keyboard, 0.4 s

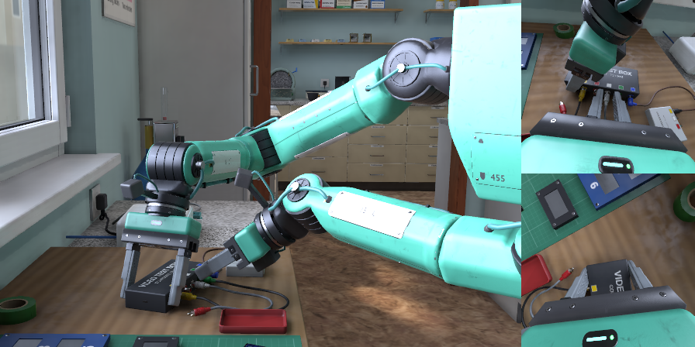R -165 340 881, -14 90 -41, -95 0 31, 70. L -83 316 933, -78 57 25, 30 0 95, 19. Camera 361, 0 17 99, 100 -1 0

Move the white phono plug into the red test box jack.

R> x10 L> a3 f20 w1 e1
